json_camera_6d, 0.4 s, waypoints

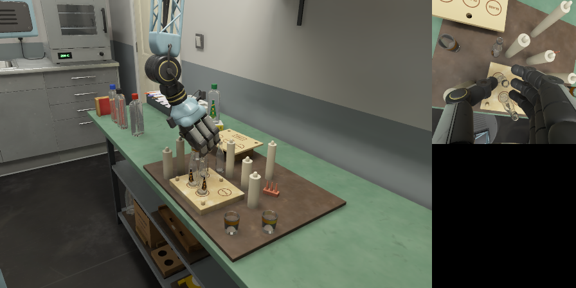R -45 7 991, 37 77 51, 69 14 -71, 25, tips 0 -25 175, 30 22 178, 0 24 178, -30 22 178. Base. Camera 550, 2 -92 -40
{"arm": {"position": [-0.045, 0.007, 0.991], "rotation": [0.622, -0.618, 0.481, 0.688, 0.138, -0.712], "gripper": 0.025, "thumb": [0.000, -0.025, 0.175], "index": [0.030, 0.022, 0.178], "middle": [0.000, 0.024, 0.178], "ring": [-0.030, 0.022, 0.178]}, "base": [0.000, 0.000, 0.000]}

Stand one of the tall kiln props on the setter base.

{"arm": {"position": [-0.046, -0.006, 0.984], "rotation": [0.634, -0.613, 0.472, 0.676, 0.142, -0.723], "gripper": 0.038, "thumb": [0.000, -0.033, 0.176], "index": [0.030, 0.030, 0.178], "middle": [0.000, 0.031, 0.178], "ring": [-0.030, 0.030, 0.178]}, "base": [0.000, 0.000, 0.000]}
